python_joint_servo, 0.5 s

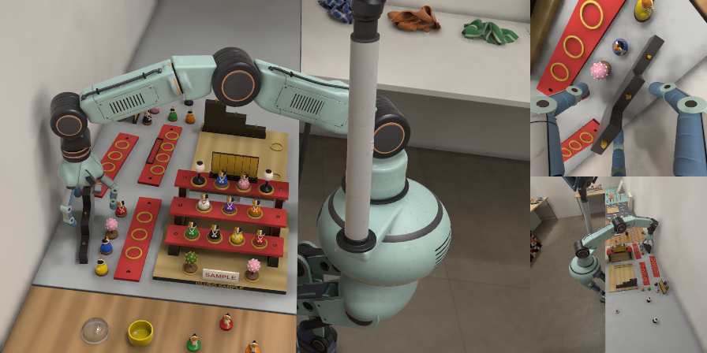R joints -46 56 46 -7 75 8, 437 474 816, -6 -5 -100, 77 63 -8, 97, tips 0 -56 147, 49 28 147, -49 28 147. Torso joints 171. Base. Camera -382 1190 1808, 36 -69 -63, -83 -54 11
arm.servo_j([-0.799, 0.982, 0.796, -0.130, 1.314, 0.144])
arm.gripper.move(0.097)
arm.move_thumb(0.000, -0.056, 0.147)
arm.move_index(0.049, 0.028, 0.147)
arm.move_middle(-0.049, 0.028, 0.147)
torso.move(0.171)
base.move(0.000, 0.000, 0.000)

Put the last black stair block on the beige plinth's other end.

arm.servo_j([-0.795, 0.997, 0.817, -0.132, 1.276, 0.145])
arm.gripper.move(0.096)
